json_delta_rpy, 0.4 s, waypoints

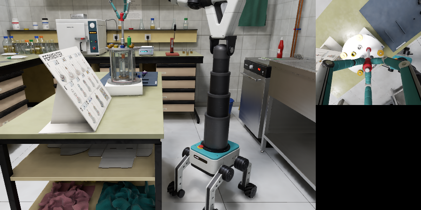R 509 -294 1223, 2 1 -100, -93 37 -2, 14, tips 0 -15 198, 11 6 198, -11 6 198. Base. Camera 1223 870 1157, -61 -74 -30, -77 64 0

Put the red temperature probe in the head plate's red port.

{"arm": {"position": {"x": -0.1, "y": -0.3, "z": -45.8}, "rotation": {"roll": 0.0, "pitch": 0.2, "yaw": 0.0}, "grip": 0.14, "thumb": {"thumb_x": 0.0, "thumb_y": 24.5, "thumb_z": -10.0}, "index": {"index_x": -28.5, "index_y": -19.0, "index_z": -15.0}, "middle": {"middle_x": 29.0, "middle_y": -20.0, "middle_z": -16.0}}, "base": {"forward": 0.0, "left": -0.1, "turn_left": 0.0}}
